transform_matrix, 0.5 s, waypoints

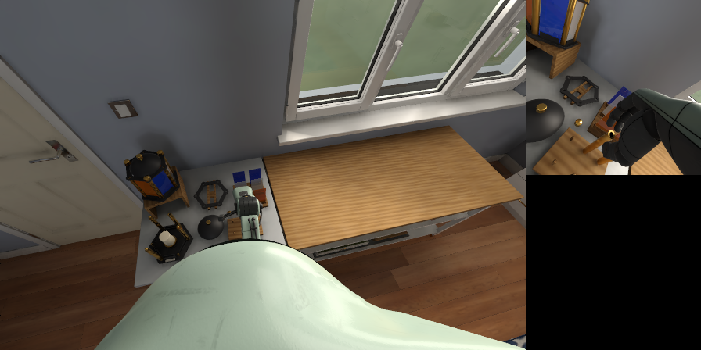R 544 4 912, 0 0 -100, 100 4 0, 30, tips 19 31 148, 31 80 150, 8 81 150, -13 48 80. Base. Camera 101 -13 1787, 56 -10 -82, -18 -98 0
matrix: -0.042 0.999 0.003 0.544 0.999 0.042 0.002 0.004 0.002 0.004 -1.000 0.912; gripper: 0.030; thumb: 0.019 0.031 0.148; index: 0.031 0.080 0.150; middle: 0.008 0.081 0.150; ring: -0.013 0.048 0.080
base: 0.000 0.000 0.000

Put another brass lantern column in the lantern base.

matrix: -0.042 0.999 0.005 0.543 0.999 0.042 0.001 0.004 0.001 0.005 -1.000 0.901; gripper: 0.027; thumb: 0.019 0.033 0.149; index: 0.031 0.078 0.151; middle: 0.008 0.077 0.150
